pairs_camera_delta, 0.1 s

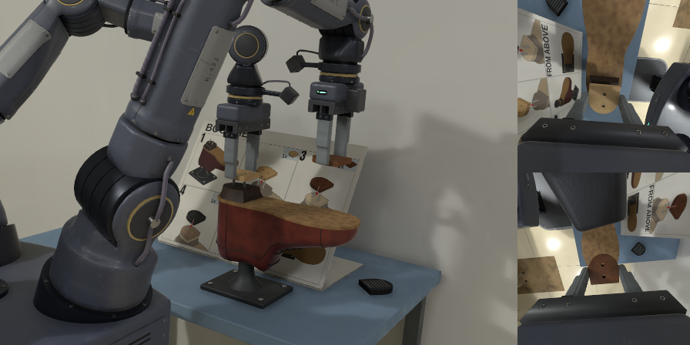R 122 -30 1064, -6 97 21, 54 -15 83, 55. L -33 -6 1162, -7 98 21, -53 14 -83, 55. Base. Camera 470, 6 -98 -21

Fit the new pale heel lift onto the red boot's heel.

R: position x=+0 y=+0 z=+0 rotation rx=+0.0 ry=+0.0 rz=-0.1 grip=-14 | L: position x=+0 y=+5 z=+2 grip=-14 | base forward=+0 left=+0 turn_left=+0.0
